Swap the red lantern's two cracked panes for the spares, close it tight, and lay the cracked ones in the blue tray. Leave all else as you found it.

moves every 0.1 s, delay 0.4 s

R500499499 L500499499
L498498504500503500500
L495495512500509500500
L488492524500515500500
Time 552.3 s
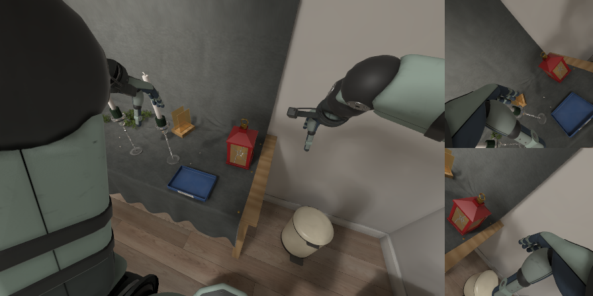C546 R561579340500600501534499594081t513490603i518589604m503590605r489590602e579520255 L450565348501600500466500406081t513510603i518411604m503411605r489410602e471507270 E520545

R499500499 L480489536500520500500
L470490541500516500500
L460492541500509500500
L452494532501496500500
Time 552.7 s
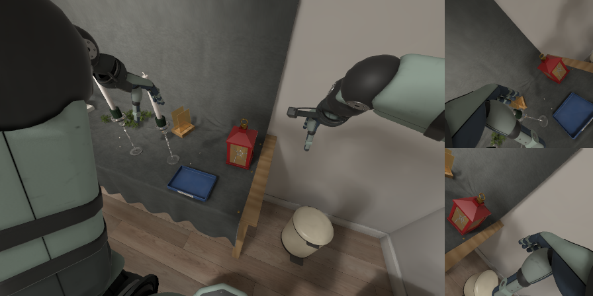C546 R561579341500600501534499594081t513490603i518589604m503590605r489590602e579520255 L447562354500600500454500411081t513510603i518411604m503411605r489410602e462507276 E520545

L445497521502482500500
L446493505501480500500
L448483489501487500500
L455475478501497501500
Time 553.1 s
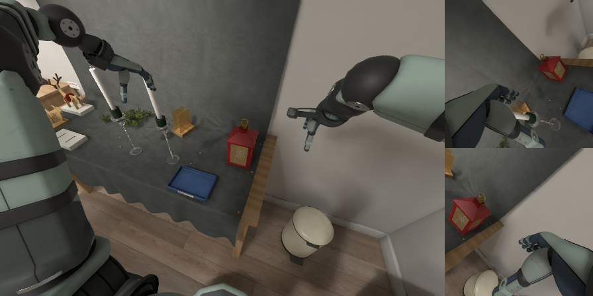C546 R561579340500600501534499594081t513490603i518589604m503590605r489590602e580520254 L432559370500600499443499418081t513510603i518411604m503411605r489410602e436515290 E520545

L465471472500506501500
L477474474500510500500
L486480480500510500500
L495488487500507500500
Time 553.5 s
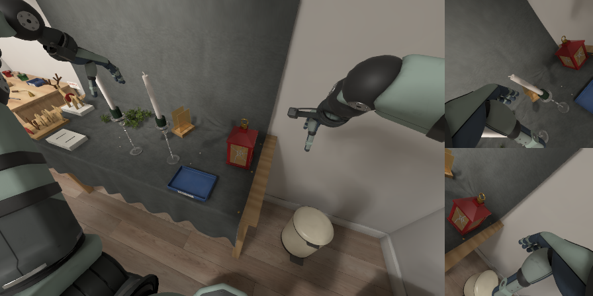C546 R561579340500600501534499594081t513490603i518589604m503590605r489590602e579520255 L409554369500600500460500408081t513510603i518411604m503411605r489410602e422518288 E520545

hold
L503498497
hold
L500499498
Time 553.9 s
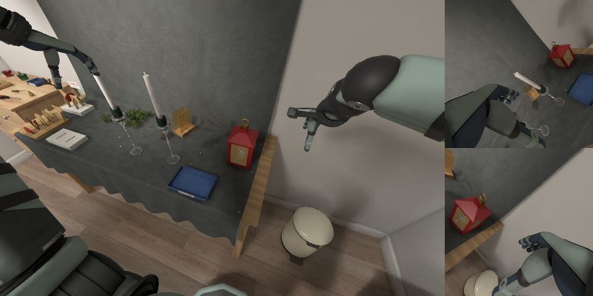C546 R561579340500600501534499594081t513490603i518589604m503590605r489590602e580520255 L402545361500600500448500415081t513510603i518411604m503410605r489410602e411524284 E520545

hold
hold
B502504500
B504509500
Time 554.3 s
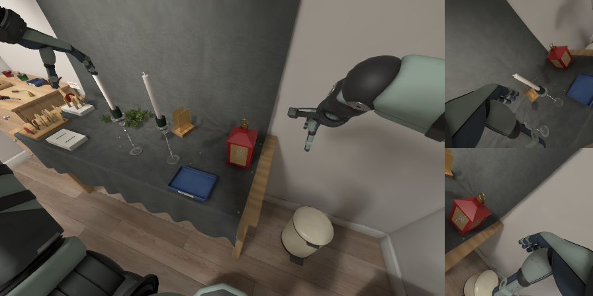C546 R561579340500600501534499594081t513490603i518589604m503590605r489590602e580520255 L402545360500600500448500415081t513510603i518411604m503410605r489410602e410524284 E520545

B507516500
B511522500
B514529500
B516534500
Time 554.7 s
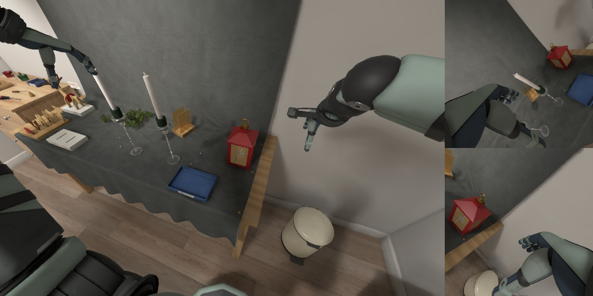C545 R561579341500600501534499594081t513490603i518589604m503590605r489590602e579520256 L402544360500600500448500415081t513510603i518411604m503410605r489410602e409524285 E520545

B518539500
B520544500
B522548499
B524552499
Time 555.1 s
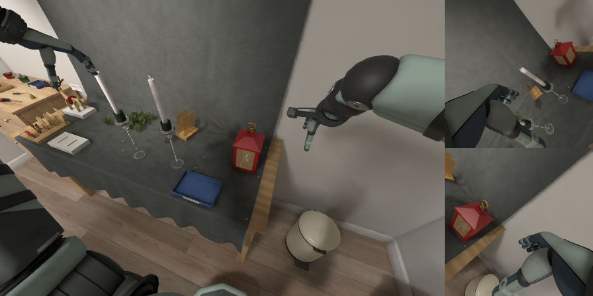C546 R561579341500600501534499594081t513490603i518589604m503590605r489590602e579520255 L402545361500600500448500415081t513510603i518411604m503410605r489410602e410524284 E520545

B526555500
B527558500
B528560500
B529561500
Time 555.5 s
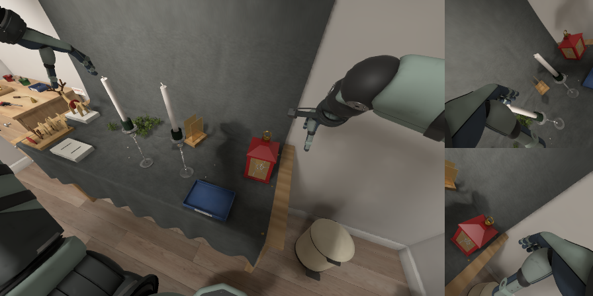C546 R561579341500600501534499594081t513490603i518589604m503590605r489590602e579520256 L402545361500600500448500415081t513510603i518411604m503410605r489410602e410524284 E520545

B529561500
B528561500
B528561499
B528559499
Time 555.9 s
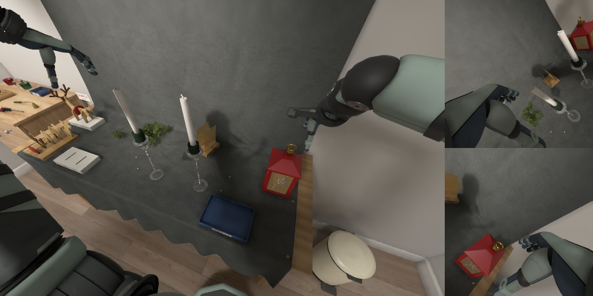C546 R561579340500600501534499594081t513490603i518589604m503590605r489590602e580520255 L402545360500600500448500415081t513510603i518411604m503410605r489410602e410524284 E520545

B527557500
B525554500
B524551500
B522547500
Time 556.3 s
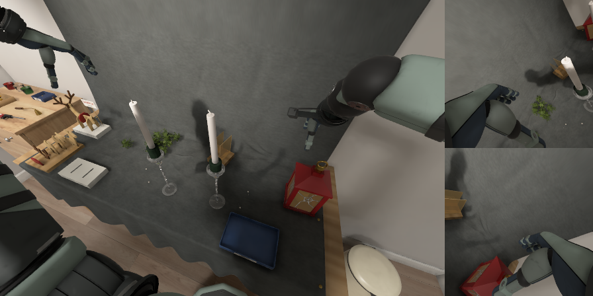C546 R561579340500600501534499594081t513490603i518589604m503590605r489590602e580520255 L402545360500600500448500415081t513510603i518411604m503410605r489410602e410524284 E520545

B520542500
B517537500
B515532500
B512527500
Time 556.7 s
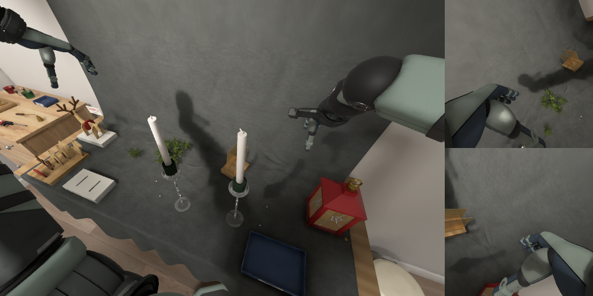C546 R562579340500600501534499594081t513490603i518589604m503590605r489590602e581520254 L402545360500600500448500415081t513510603i518411604m503410605r489410602e411524283 E520545

B509521500
B507514500
B504508500
hold
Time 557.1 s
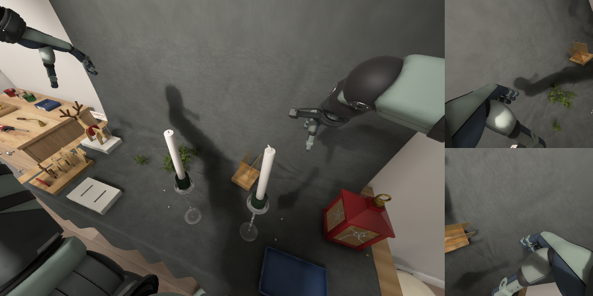C546 R562579340500600501534499594081t513490603i518589604m503590605r489590602e581520254 L402545360500600500448500415081t513510603i518411604m503410605r489410602e411524283 E520545

hold
hold
hold
hold
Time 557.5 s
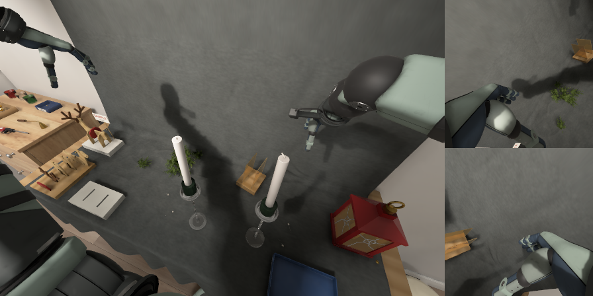C546 R562579340500600501534499594081t513490603i518589604m503590605r489590602e581520254 L402545360500600500448500415081t513510603i518411604m503410605r489410602e411523283 E520545

hold
hold
hold
hold
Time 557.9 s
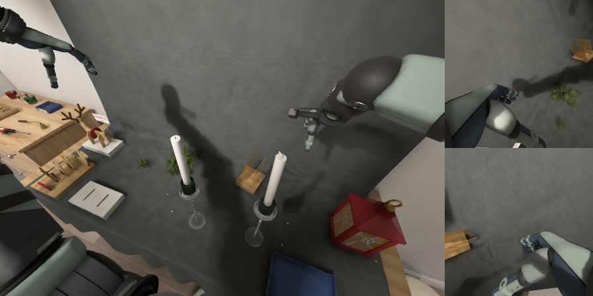C546 R561579340500600501534499594081t513490603i518589604m503590605r489590602e580520255 L402545360500600500448500415081t513510603i518411604m503410605r489410602e410524284 E520545

hold
E493502
E471510
E438522
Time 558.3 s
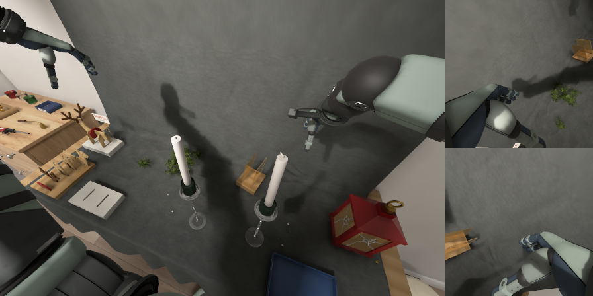C546 R561579340500600501534499594081t513490603i518589604m503590605r489590602e580520255 L402545360500600500448500415081t513510603i518411604m503410605r489410602e410524284 E520545

E406533
E386540
E384540
E401534
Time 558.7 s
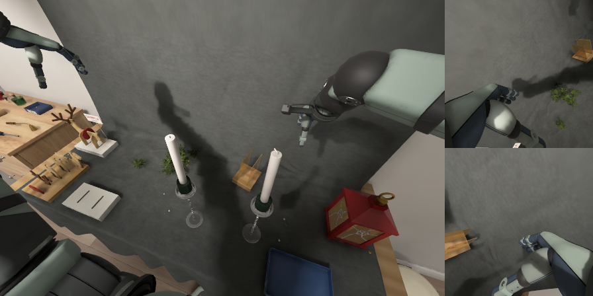C548 R549578346500600501524499597081t513490603i518589604m503590605r489590602e577519263 L389544350500600500457500410081t513510603i518411604m503410605r489410602e405523275 E514547

E435523
hold
hold
hold
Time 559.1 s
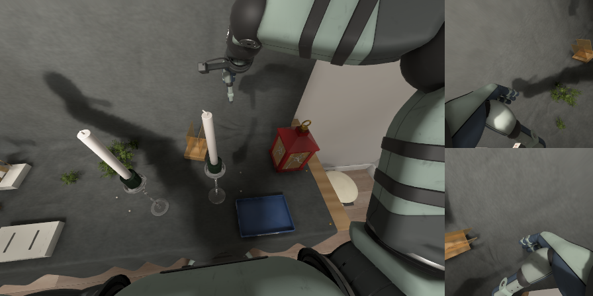C557 R490575359500600501477499597081t513490603i518589604m503590605r489590602e552516297 L346541288500600500503500400081t513510603i518411604m503410605r489410602e394520229 E487557

hold
hold
hold
hold
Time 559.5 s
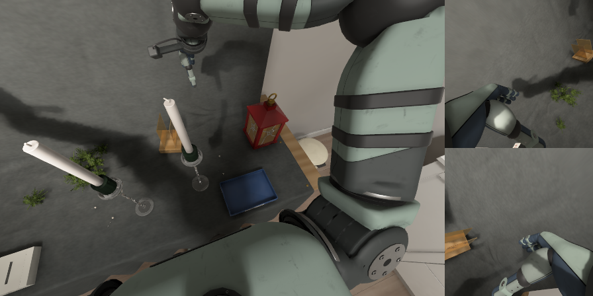C559 R475574357500600501466499594081t513490603i518589604m503590605r489590602e544515303 L340540271500600500514500401081t513510603i518411604m503410605r489410602e395519217 E480559

hold
Ri501500500r500487501
Ri502500500m501500500r500463494
Rm502500500r502447471
Rr502458456
Rr502481462
Rr501496481
Rr500499494
R502500499t500501500i500496501m500499500r500499496
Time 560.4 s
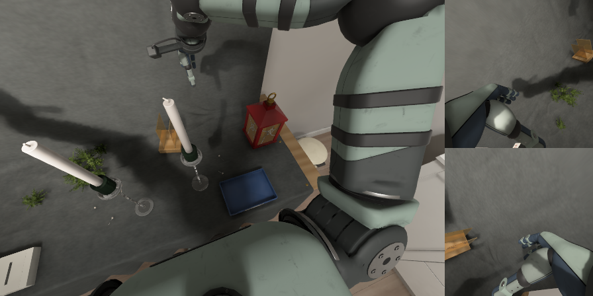C559 R475574357500600501466499594081t513490603i520589604m505590605r490544587e544515303 L340540271500600500514500401081t513510603i518411604m503410605r489410602e395519217 E480559

R509502501500504500500t500504501i500493501m500496500r500500497
R520506502500509500500t500507501i500493501m500492500
R535511505500517500500t500508501i500495500m500490500
R548515508500523500500t500507501i500496500m500495500
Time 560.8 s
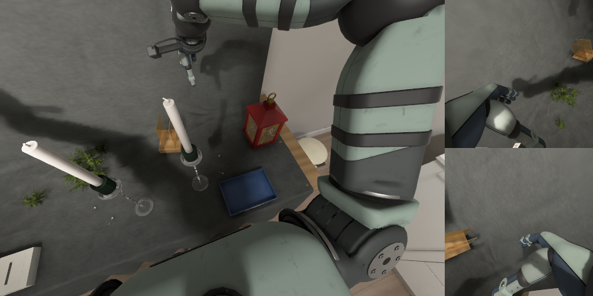C559 R475574357500600501466499594081t513489603i520589604m505590605r492533558e544515303 L340540271500600500514500401081t513510603i518411604m503410605r489410602e395519217 E480559

R555518509500527500500t500503500i500499500m501500500
R560520509500530500500t500508501i500496501m500497500r500500499e510497497
R562520510500531500500t500499500i501500500m500499500e506495494
R561519509500531499500t500502500i500499500e502496495
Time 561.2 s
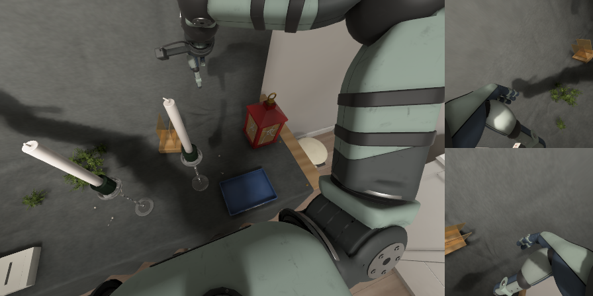C559 R486578359500600501484499599071t513497605i520581605m505581605r492534556e550516304 L340540271500600500514500401081t513510603i518411604m503410605r489410602e395519217 E480559

R561520509500531499500t500512500i500495500m500494500r500500499e502501501
R560520510500531500500t501524499i499489501m500489500r500500497e501503504
R558520510500529500500t500497500i500501500m500499500r500500501e501506506
R554518509500526500500t500489499m500504500e501508508
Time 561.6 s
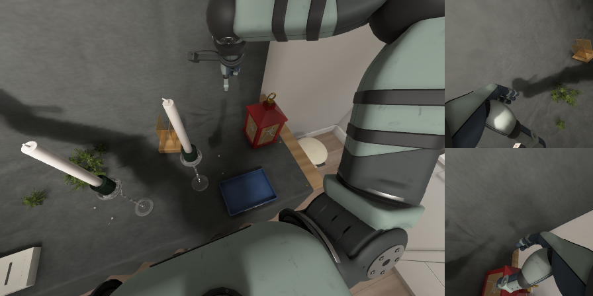C559 R511587364499600500527500596065t513501605i520578606m505579605r492534555e553514302 L340540271500600500514500401081t513510603i518411604m503410605r489410602e395519217 E480559

R543513506500521500500r500500502e498506507
R529508504500515499500e496504505
R516504501500508499500
hold
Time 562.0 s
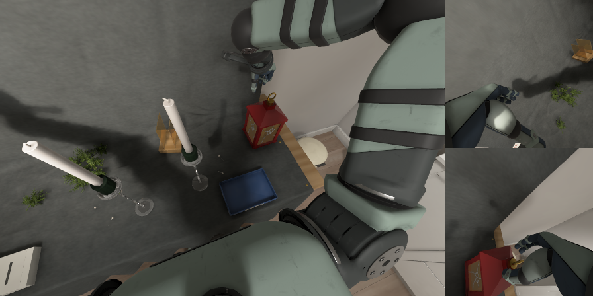C559 R536595368500600500566500575049t513512606i520573606m505573605r492534554e555516304 L340540271500600500514500401081t513510603i518411604m503410605r489410602e395519217 E480559

hold
hold
hold
hold
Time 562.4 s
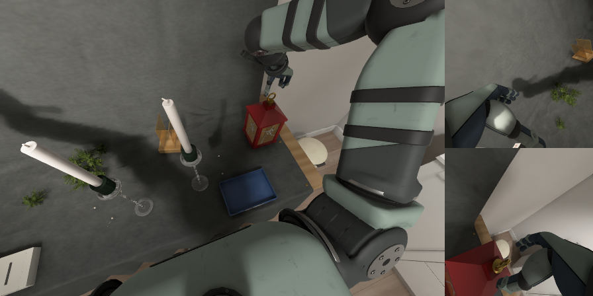C560 R546599370500600500579500561065t513500604i520578606m505578605r492534555e555517305 L340540271500600500514500401081t513510603i518411604m503410605r489410602e395519217 E480559

hold
R502500499
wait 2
R501509499t500502500i500501500m500499500
R500518499t500506500i500497500m500496500
R500522499t500509500i500494500m500492500
R500521499t500511500i500490500m500490500
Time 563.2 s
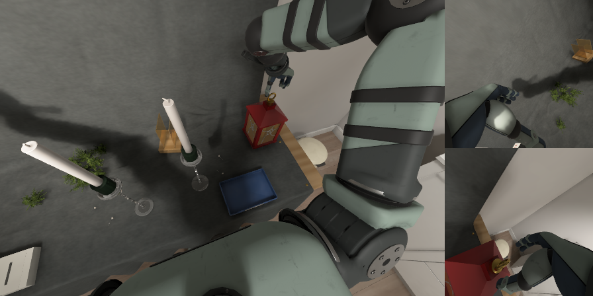C559 R546599370500600500579500561065t513500604i520578606m505578605r492534555e555518306 L340540271500600500514500401081t513510603i518411604m503410605r489410602e395519217 E480559

R501519499t500511500i500490500m500489500
R501516499t500510500i500490500m500489500
R502510499t500503500i500494500m500495500
Rt500502500i500495500m500496500
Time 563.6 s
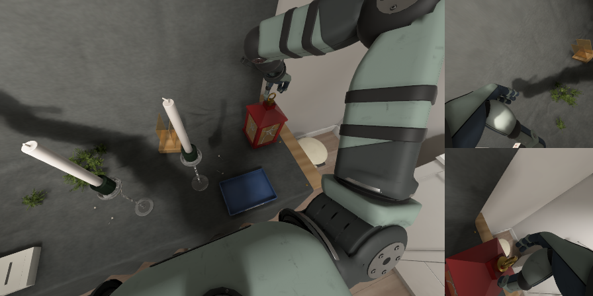C559 R546606370500600500579500561054t513507604i520574606m505573605r492534555e554521309 L340540271500600500514500401081t513510603i518411604m503410605r489410602e395519217 E480559

R501501499
R501502499t500506499i500496499m500496499r500500499
R501503499t500501500i500498500m500499500r500500501
R501503500t500503499i500497499m500498499r501500500
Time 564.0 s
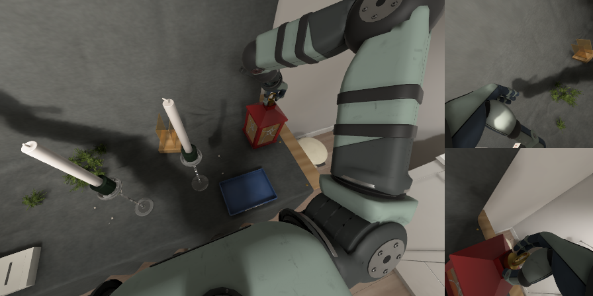C560 R546612370500600500579500561035t513516604i520564606m505562605r492534555e554523311 L340540271500600500514500401081t513510603i518411604m503410605r489410602e395519217 E480559

R501503499t500506499i500495499m500497499r500500498
Rt500509499m500496499
Rt500507499i500494499
Rt500505499i499495499r500500498
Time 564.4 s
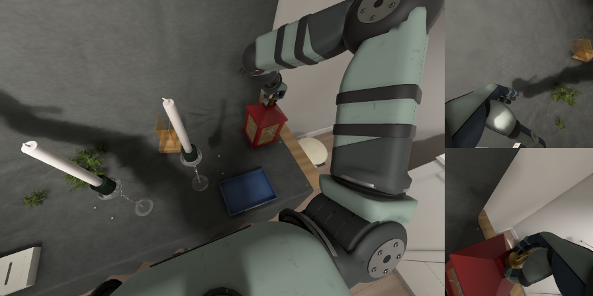C559 R546613370500600500579500561029t513518604i520561605m505560605r492534555e553524311 L340540271500600500514500401081t513510603i518411604m503410605r489410602e395519217 E480559

Rt500503500i500496500m500498500r500500498
Rt500501500i500497500m500499500r500500498
R501502499t500503500i500496500r500501498
R501500499t501511498i499493499m500496499
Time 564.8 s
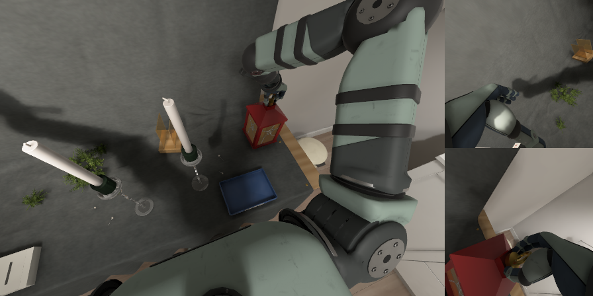C559 R546613370500600500579500561027t513519604i520560605m505558605r492534552e553524312 L340540271500600500514500401081t513510603i518411604m503410605r489410602e395519217 E480559

R501497499t501520494i499488497m500491497
Rt502523492i498487496m499490496r500501498
hold
Rr500501498
R501497499m500490496r500501498
hold
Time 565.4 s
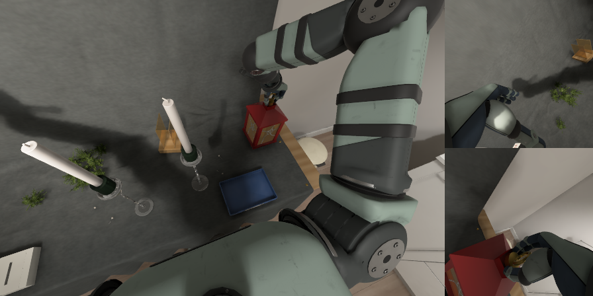C560 R546612370500600500579500561026t513520604i520560605m505558605r492535550e553523311 L340540271500600500514500401081t513510603i518411604m503410605r489410602e395519217 E480559

Rt502523492i499483496m500490497
R501500499500500500500m500492498
hold
Rt501524492i499483495
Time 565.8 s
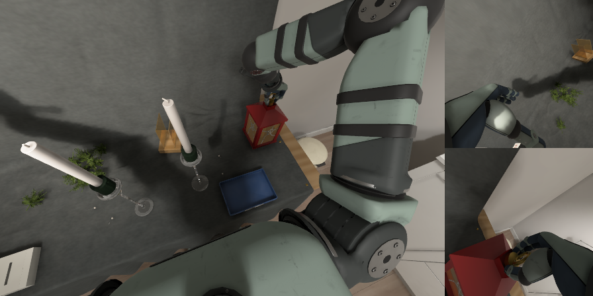C560 R546612369500600500579500561022t514522604i519560605m505553603r492536547e553523311 L340540271500600500514500401081t513510603i518411604m503410605r489410602e395519217 E480559

hold
Rt501520494i499485496m500494498
R501499500t500508498i500494499m500498499
R501498500500499501500t500500499i499500500m500501500
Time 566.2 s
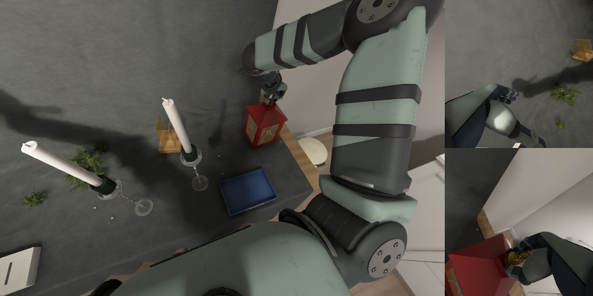C559 R546612370501600500580499561021t514522604i520559606m505553604r492536547e553523311 L340540271500600500514500401081t513510603i518411604m503410605r489410602e395519217 E480559

Rt500499500i500501500
R501497500m500501500
Rt500499500i500502500m500501500
Rt500499500i500503500m500502500
R501499500t500497500i500503500m500503500
Rt500497499m500503499
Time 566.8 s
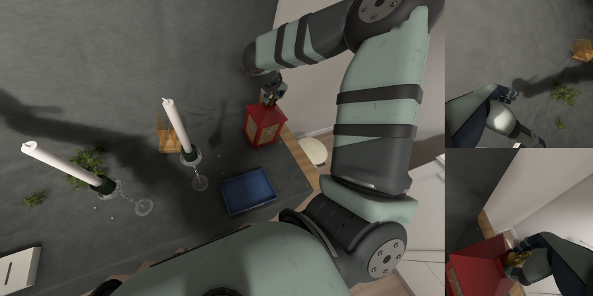C559 R546612370500600500579500561025t514520604i519560606m505555605r492536547e553523311 L340540271500600500514500401081t513510603i518411604m503410605r489410602e395519217 E480559

Rt499501500i501496499m501501500r500498506
Rt499506500i501492499m501497501r500497508
Rt499509500m500497501
Rt500509501i500495500m500496501
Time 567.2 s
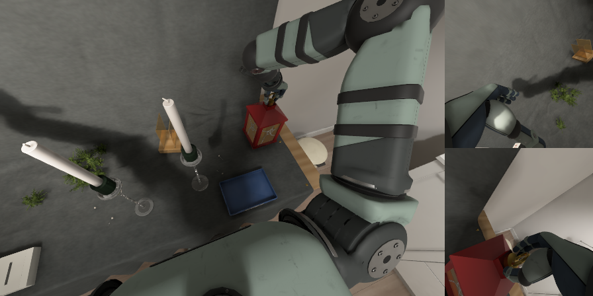C559 R546611370500600500579500561030t514518604i519563606m505558604r492536547e554523311 L340540271500600500514500401081t513510603i518411604m503410605r489410602e395519217 E480559

Rt500498500m500501500
R502500499t500507498i499496499m500496498
Rt501517494i498492497m500491496r500501498
Rt502526491i498488496m499487495r500500497
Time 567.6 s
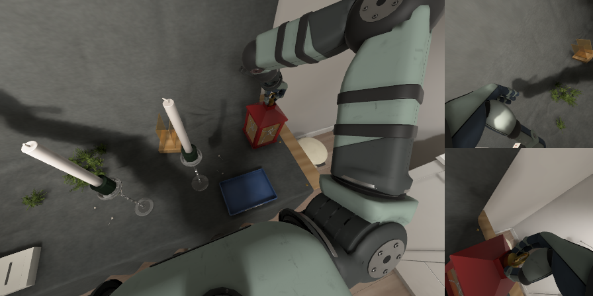C559 R546611370500600500579500561023t513521605i520556606m505556606r492533555e554523311 L340540271500600500514500401081t513510603i518411604m503410605r489410602e395519217 E480559

Rt502525491m499489496
Rt502525491i499488497m499489496r500500498
Rm500489496r500500498
Ri498488496r500500498
Rr500500498
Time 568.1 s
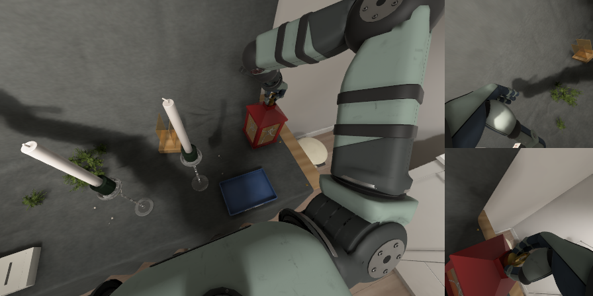C560 R546611370500600500579500561020t513522604i520555605m505554605r492534553e554523310 L340540271500600500514500401081t513510603i518411604m503410605r489410602e395519217 E480559

hold
Rt501525491r500501498
hold
R502498499
hold
Rr500501499
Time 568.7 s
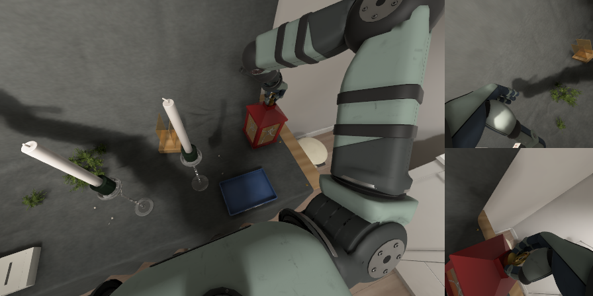C560 R546611370500600500579500561019t513522604i520555605m505554605r492534549e553523311 L340540271500600500514500401081t513510603i518411604m503410605r489410602e395519217 E480559

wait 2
R502498499500492501500
R502499499500484501500
R502499499500478500500
R502499499500472500500
R502500499499460501500
R502500499499450501500
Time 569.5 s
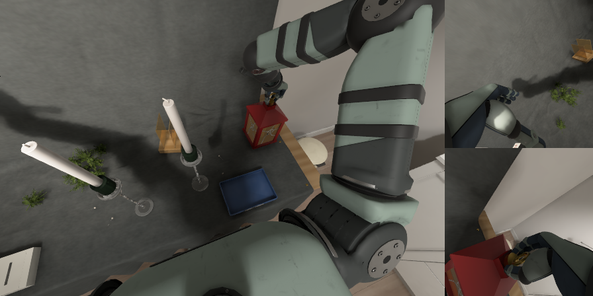C560 R546611370500600500574500567019t513522604i520555605m505554605r492536548e557522309 L340540271500600500514500401081t513510603i518411604m503410605r489410602e395519217 E480559

R501500499499446501500t500525491m500490496r500501499
R501500499500445501500
R500500499500444501500e546526487
R500500499500443501500
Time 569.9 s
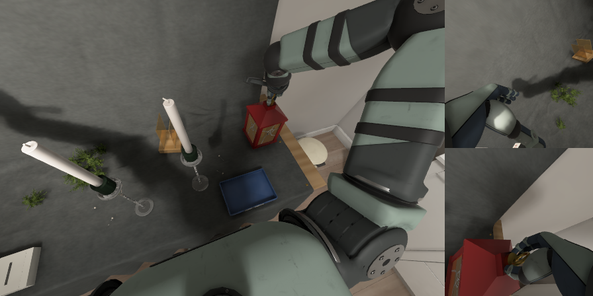C560 R546611370500600500533500594019t513522604i520555605m505554605r492536548e575521303 L340540271500600500514500401081t513510603i518411604m503410605r489410602e395519217 E480559

R500500499499443501500
R500500500499443501500
R500500500500443501500
R500499499500444501500
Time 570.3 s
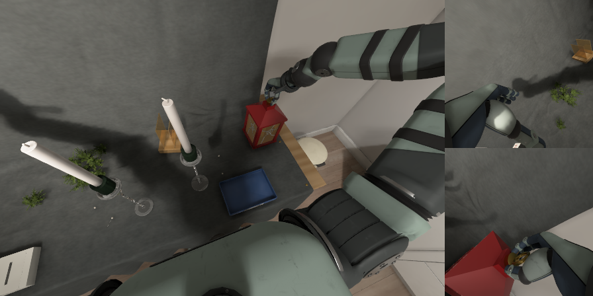C559 R545611370500600500455500589019t512523604i520555605m505554605r492536547e593530297 L340540271500600500514500401081t513510603i518411604m503410605r489410602e394519217 E480559

R500499499500444500500
R500499499500443500500
R500498499500443500500
R500498499500444500500
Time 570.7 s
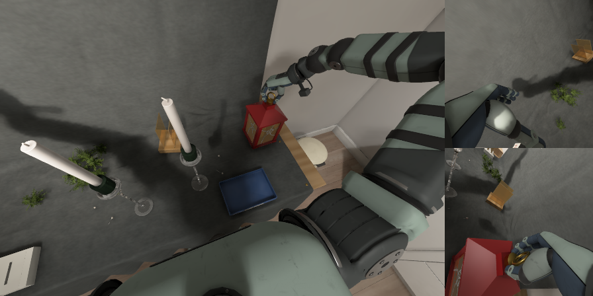C559 R545611370500600501403500526019t512523604i520555605m505554605r492536547e588534305 L340540271500600500514500401081t513510603i518411604m503410605r489410602e394519217 E480559

R500498499500446500500
R500498499500451500500
R500498499500462499500
R500498499500474499500
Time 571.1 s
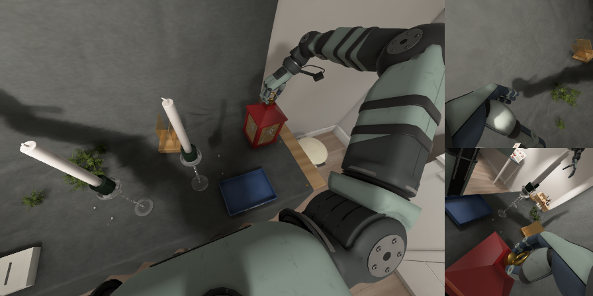C560 R545611370499600501416500446019t512523604i520555605m505554605r492536547e572541318 L340540271500600500514500401081t513510603i518411604m503410605r489410602e395519217 E480559

R500498498500487499500
hold
R501498499500499500500
hold
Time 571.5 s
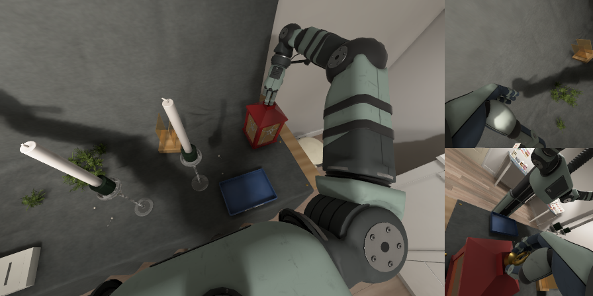C560 R545611370499600500465500406019t512523604i520555605m505555605r492536547e561548323 L340540270500600500514500401081t513510603i518411604m503410605r489410602e395519217 E480559

hold
R501498498t501519494i499490497m500490496
R502498498500502499500t500507498i499496499m500496499
R502497498500504500500t500499500i500501500m500501500
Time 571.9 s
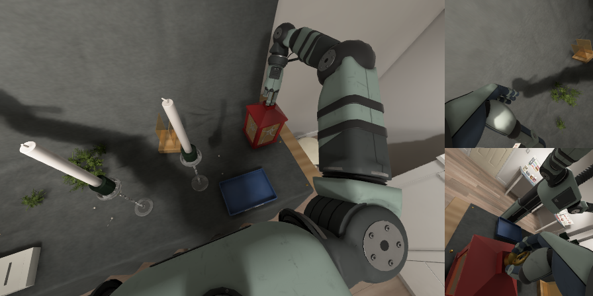C560 R545611370499600500472500404019t512523604i520555605m505555606r492536547e560549324 L340540270500600500514500401081t513510603i518411604m503410605r489410602e395519216 E480559

R502498498501506500500
R502498498501514500500i500501500m500501500
R502499498500525500500t501500500i500501500
R501500498500539500500t501498500i500503500m500502500
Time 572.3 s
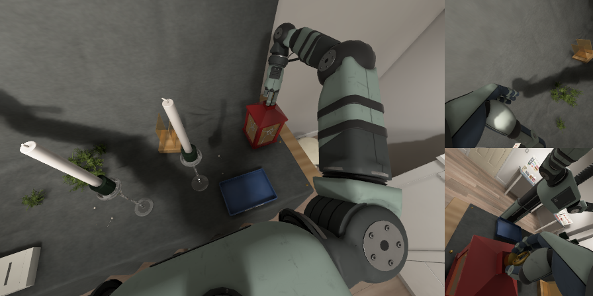C560 R546611369500600500469499405021t511522604i520556605m505556606r492536547e561549323 L340540270500600500514500401081t513510603i518411604m503410605r489410602e395519216 E480559

R501500499500550500500t501494500i500506500m500506499r500499502
R502499498500555500500t501492500i500508500m500509499r500499504
R501499498500555500500t501494500i500505500m500506499r500499504
R500500498500555500500r500499505e538483470
